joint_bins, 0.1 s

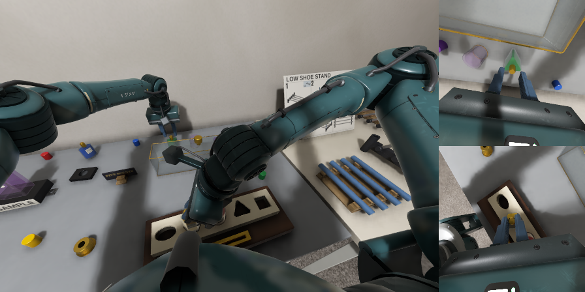R joints 107 28 -99 138 82 -55 39, 274 24 136, 11 46 -88, 97 -24 0, 14. L joints 100 8 -116 48 -72 72 36, 643 99 94, 17 -1 -99, 1 100 -1, 32. Torso joints 411. Base. Camera 112 -15 459, 74 -14 -66, -18 -98 0

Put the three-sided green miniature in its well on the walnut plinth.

126 128 126 128 125 129 128 0 126 127 128 127 127 127 128 66 128 128 128 128
